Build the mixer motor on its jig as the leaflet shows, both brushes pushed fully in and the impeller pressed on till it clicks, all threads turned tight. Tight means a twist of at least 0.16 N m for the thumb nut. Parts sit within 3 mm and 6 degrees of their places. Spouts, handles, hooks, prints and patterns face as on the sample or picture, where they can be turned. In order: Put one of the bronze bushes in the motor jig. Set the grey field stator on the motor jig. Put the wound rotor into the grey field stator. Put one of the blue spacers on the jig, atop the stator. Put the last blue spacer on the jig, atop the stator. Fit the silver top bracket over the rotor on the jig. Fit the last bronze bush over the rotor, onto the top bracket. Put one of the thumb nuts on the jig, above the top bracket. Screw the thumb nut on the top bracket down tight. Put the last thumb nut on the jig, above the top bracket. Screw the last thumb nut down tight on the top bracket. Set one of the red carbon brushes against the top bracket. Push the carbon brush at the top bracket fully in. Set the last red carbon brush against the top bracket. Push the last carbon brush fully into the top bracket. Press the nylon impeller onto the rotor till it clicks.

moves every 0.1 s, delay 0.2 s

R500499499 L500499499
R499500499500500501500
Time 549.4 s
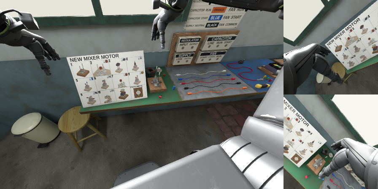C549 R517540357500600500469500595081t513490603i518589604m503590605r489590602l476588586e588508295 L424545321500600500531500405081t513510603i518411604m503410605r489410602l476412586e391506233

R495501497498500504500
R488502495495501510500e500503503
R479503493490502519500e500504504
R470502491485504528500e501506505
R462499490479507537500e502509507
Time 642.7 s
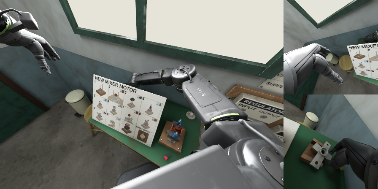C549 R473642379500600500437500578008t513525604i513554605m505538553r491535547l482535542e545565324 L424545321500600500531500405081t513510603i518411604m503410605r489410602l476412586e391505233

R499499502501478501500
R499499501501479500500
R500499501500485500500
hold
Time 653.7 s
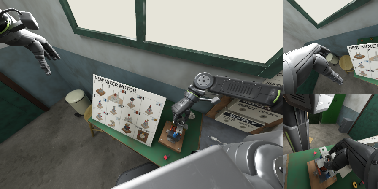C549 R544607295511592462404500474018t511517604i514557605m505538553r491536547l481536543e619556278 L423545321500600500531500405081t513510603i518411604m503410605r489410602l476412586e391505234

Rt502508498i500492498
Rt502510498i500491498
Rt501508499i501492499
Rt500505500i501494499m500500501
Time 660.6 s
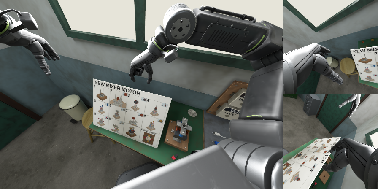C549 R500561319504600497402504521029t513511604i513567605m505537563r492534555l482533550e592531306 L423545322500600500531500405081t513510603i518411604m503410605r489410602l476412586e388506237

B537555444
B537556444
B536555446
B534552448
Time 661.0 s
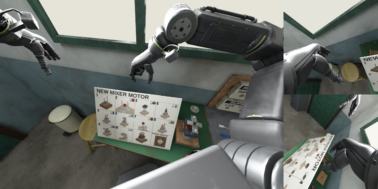C549 R500562319504600497402504521029t513511604i513567605m505537563r492534555l482533550e592531306 L423545321500600500531500405081t513510603i518411604m503410605r489410602l476412586e388505237

B531547452
B527542458
B522536465
B517529472
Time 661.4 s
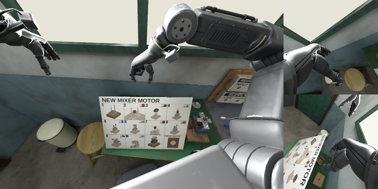C549 R500561319504600497402504521029t513511604i513567605m505537563r492534555l482533550e593531306 L424545321501600500531500405081t513510603i518411604m503410605r489410602l476412586e390505236

B512520480
B507511489
hold
hold
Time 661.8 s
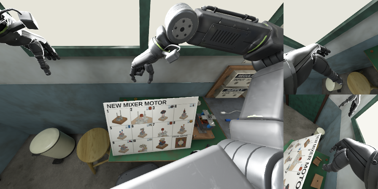C549 R500561319504600497402504521029t513511604i513567605m505537563r492534555l482533550e595531306 L424545321501600500531500405081t513510603i518411604m503410605r489410602l476412586e392505233

hold
hold
hold
R494501501499505499500t500502500i500498500
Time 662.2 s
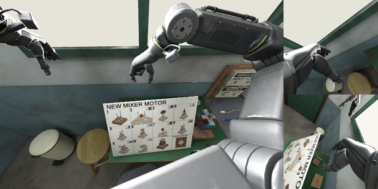C549 R500561319503600497402504521029t513511604i513567605m505537563r492534555l482533550e593531307 L423545321500600500531500405081t513510603i518411604m503410605r489410602l476412586e391505233

R490502501498511499500t500505500i500495500
R486504502498517498500
R483505503497521498500t500505500i500495500
R481505504497523498500t500501500i500499500
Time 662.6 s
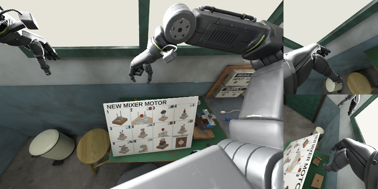C549 R498562319504600495404505528025t513513604i513564605m505537563r492534555l482533550e591530307 L424545321500600500531500405081t513510603i518411604m503410605r489410602l476412586e391505233

R479506505497523499500t500505499i500495499m500500499r500500499l500500499
R479506505497523499500t500501500i500499500m500499500r500499500l500501500
R479506505496524499500t500502500i500497500e474484507
R479506504496524500500t500507499i500492499m500500498r500500499l500500499e472484506
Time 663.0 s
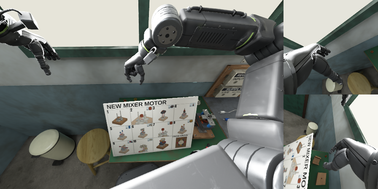C549 R492564321505599490414509550018t513518604i513560605m505537562r492534555l482533550e584525310 L424545321500600500531500405081t513510603i518411604m503410605r489410602l476412586e391505233

R478507505496524500500t500501500i500499500m500501500r500500501l500499500
R478508505497524500500t500499500i500503500r500500501
R478508506497523500500m500500501r500500501
R479510507497523501500t500498501
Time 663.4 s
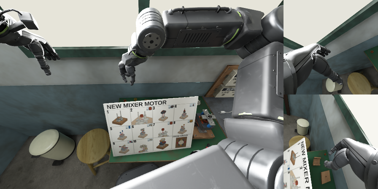C549 R485566323502599484431513571013t513521604i513556605m505537562r492534555l482533550e575521313 L424545321500600500531500405081t513510603i518411604m503410605r489410602l476412586e391505233

R479511507497524501500
R480513508497524502500
R481515509497524502500e470496504
R483518510498524502500e471496503
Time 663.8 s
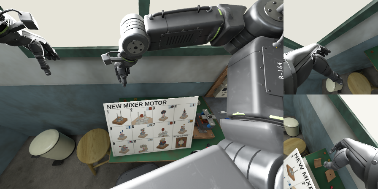C549 R477570325497598481452516586018t513518605i513561605m505537562r492534556l482532550e565519315 L424545321500600500531500405081t513510603i518411604m503410605r489410602l476412586e391505233

R484520511498524502500e471494501
R486522511498524502500e470493500
R487524512499524503500e471496500
R489526513499523503500e473502502
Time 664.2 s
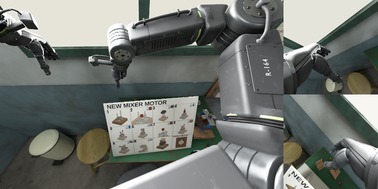C549 R471576329490597479477518596018t513518605i513561605m505537562r492534556l482532550e555517315 L424545321500600500531500405081t513510603i518411604m503410605r489410602l476412586e391505233

R491529515500523503500
R493531516500524503500
R494534516501524502500
R495536517501524502500
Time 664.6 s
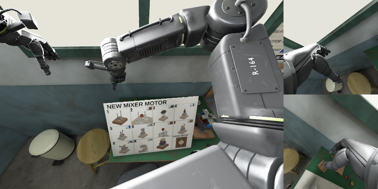C549 R467584333482597481502519598018t513518605i513561605m505537562r492534556l482532550e547518316 L424545321500600500531500405081t513510603i518411604m503410605r489410602l476412586e392505233

R496539518502524502500
R498542520503523502500e474522507
R499546523504523502500e473527507
R501550526506522501500e474535508
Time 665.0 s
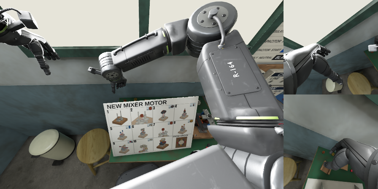C549 R465597340476596488528519594018t513518605i513561605m505537562r492534556l482532550e539524319 L424545321500600500531500405081t513510603i518411604m503410605r489410602l476412586e392505233

R503554529507522500500e474540507
R506557531508519498500e474542505
R508557532509515497500
R509555529509511496500
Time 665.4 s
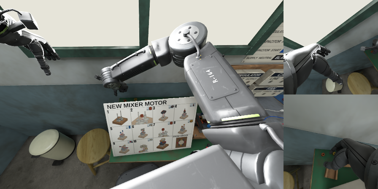C549 R465614349474596500551514585018t513518605i513561605m505537562r492534556l482532550e531536321 L424545321500600500531500405081t513510603i518411604m503410605r489410602l476412586e392505233

R509551524509507496500
R507542515507504496500
R505530508
R502517503
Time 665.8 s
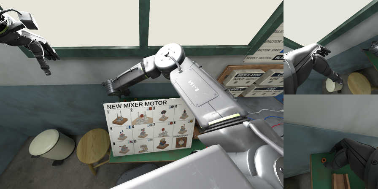C549 R467631359479597512562504579018t513518605i513561605m505537562r492534556l482532550e524549321 L424545321500600500531500405081t513510603i518411604m503410605r489410602l476412586e392505233

hold
hold
R501500499
hold
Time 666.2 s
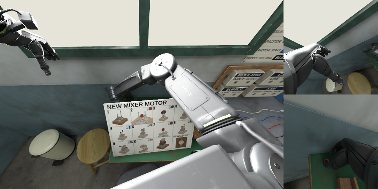C549 R468638360481597515562501578018t513518605i513561605m505537562r492534556l482532550e523553321 L424545321500600500531500405081t513510603i518411604m503410605r489410602l476412586e392505233

hold
R503504498e503507502
R505509498e504513501 Le500501502
R505515498501500500500e504519501
R505518498t500504500i500499501e501520500
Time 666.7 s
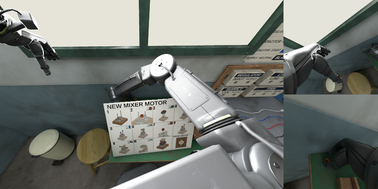C549 R468639360481597515562501578018t513518605i513561605m505537562r492534556l482532550e523554321 L424545321500600500531500405081t513510603i518411604m503410605r489410602l476412586e392505233

R503517499t500507500i500496501e501517499
R502514499
Rt500505500i500493500
Rt500505500i500492500
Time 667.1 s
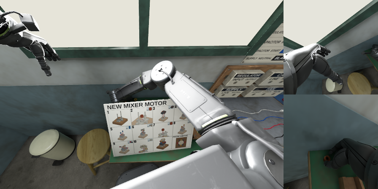C549 R469645360481597515562500578011t513524605i513558606m505537562r492534556l482532550e524560321 L424546321500600500531500405081t513510603i518411604m503410605r489410602l476412586e391506233

Rt500505500i500493500
R502500499t500503499i500495499
Rt500508497i501492497m500500499r500500499l501501499
Rt501513495i502487495m500500497r500500497l501500498
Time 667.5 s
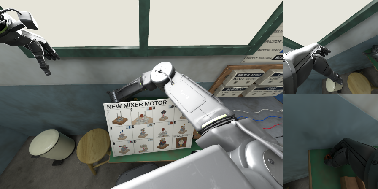C549 R469645360481597516562500578007t513525605i513554607m505537562r492534556l482532550e524560321 L424545321500600500531500405081t513510603i518411604m503410605r489410602l476412586e391506233

Rt501514495l501500498
Rm500500497l501500498
Rt501512496m500500497r500500498l501500498
Rr500500498
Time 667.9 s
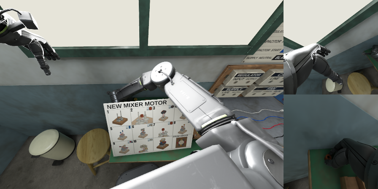C549 R469645360481597515562500578006t513526604i513553606m505537559r492533553l483533548e524560321 L424545321500600500531500405081t513510603i518411604m503410605r489410602l476412586e391506233

Rm500500497r500500498l500500498
hold
R501496499m500500498r500500498l500500498
R501489499500499500500m500500498r500500498
R504477497499497500500
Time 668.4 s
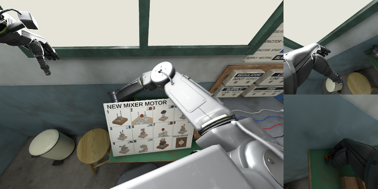C549 R469645360481597515562500578007t513526604i513553606m506537555r492533550l483533545e524560321 L424545321500600500531500405081t513510603i518411604m503410605r489410602l476412586e391506233

R509462493498494501500
R515449487497491502500m500501498r500501499l500501499e533458508
R521441482496488503500e543449506
R526438477496486503500
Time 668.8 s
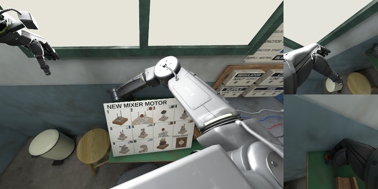C549 R471635358479597513558502581007t513526604i513553606m506537554r492533549l482533544e530552323 L424545321500600500531500405081t513510603i518411604m503410605r489410602l476412586e392506233

R530438474496486502500
R532439473496485502500r499501499l500501500
R535440472496485502500e561460489
R539443473496484501500e564461483
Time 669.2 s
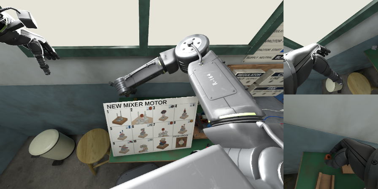C549 R481613349474597505543507590007t513526604i513553606m506538552r492535548l482534543e547536323 L424545321500600500531500405081t513510603i518411604m503410605r489410602l476412586e391505233

R543446474497484501500
R549450476497483500500
R553454478497483500500
R558458481498482500500
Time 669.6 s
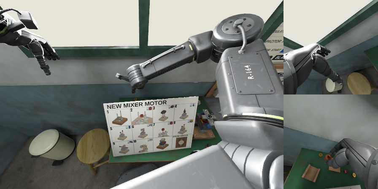C549 R493597342473596498528510596007t513526604i513553606m506538552r491535548l482535543e569525317 L424545321500600500531500405081t513510603i518411604m503410605r489410602l476412586e391506233

R562463484498482500500
R565468486499482500500e581523449
R568473488499482500500e576535444
R569477490500481500500
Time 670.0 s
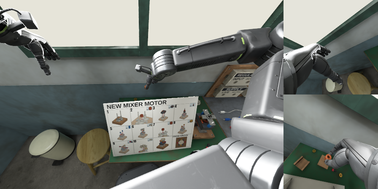C549 R512585337474596491509512599007t513526604i513553606m506538552r491535548l482535543e595527303 L424545321500600500531500405081t513510603i518411604m503410605r489410602l476412586e391506233

R570481490500481500500
R569484489500480500500
R570487487501479500500
R570490484501479501500e523563447
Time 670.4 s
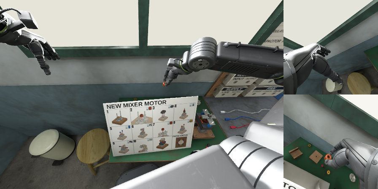C549 R534578334476596486488511599007t513526604i513553606m506538552r491535548l482535543e616544284 L423545321500600500531500405081t513510603i518411604m503410605r489410602l476412586e391506234

R570493480502479501500e516550445
R570496475502479500500e513531440
R569499470503479500500e510517436
R566505466503478501500e507506433
